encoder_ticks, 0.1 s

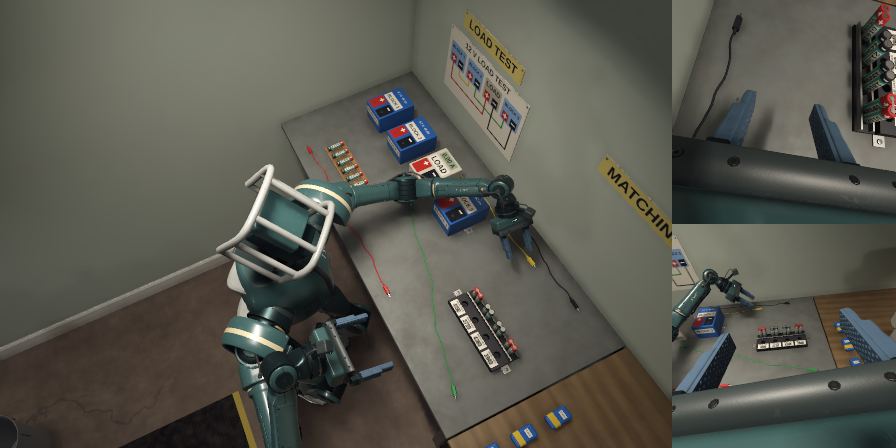R joints 85 52 -13 133 -87 89 30, 336 -155 468, 71 64 -31, 70 -70 15, 110. L joints 48 42 -17 70 -102 80 -45, 624 346 117, 50 -53 -69, -73 -68 -1, 57. Torso joints 373. Base. Camera 445 -419 1471, -25 44 -87, 93 35 -9
3018,2638,1898,3563,1058,3062,2388,110,2600,2527,1858,2843,883,2953,1533,57,373,0,0,2048

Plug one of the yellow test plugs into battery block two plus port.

3017,2638,1898,3563,1059,3062,2387,110,2683,2471,1810,2633,844,2916,1431,56,373,0,0,2048
